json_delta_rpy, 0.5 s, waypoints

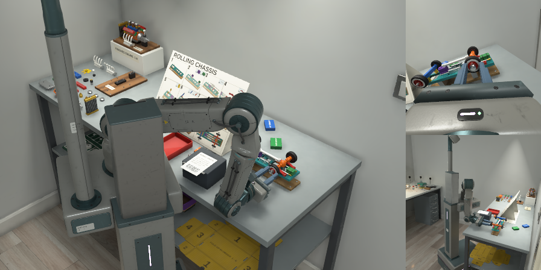R -25 -474 73, 46 -89 -1, -86 -44 -26, 27. Base. Camera -1190 161 1134, 78 -26 -57, -31 -95 0

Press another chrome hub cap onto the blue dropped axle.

{"arm": {"position": {"x": -7.2, "y": 36.2, "z": -0.8}, "rotation": {"roll": 1.5, "pitch": 4.4, "yaw": 5.6}}}
